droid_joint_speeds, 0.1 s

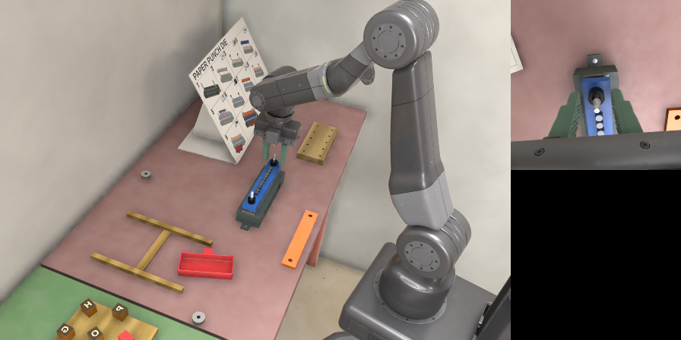R joints 4 32 92 0 56 -107, 510 -97 85, 0 0 -100, -97 -23 0, 35. Torso joints 383. Base. Camera 18 801 908, 40 -65 -65, -82 -57 7

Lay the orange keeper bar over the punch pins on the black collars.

[-0.07, -0.32, -0.04, 0.00, 0.36, 0.07, 0.68, -0.001, 0.000, 0.000, 0.00]
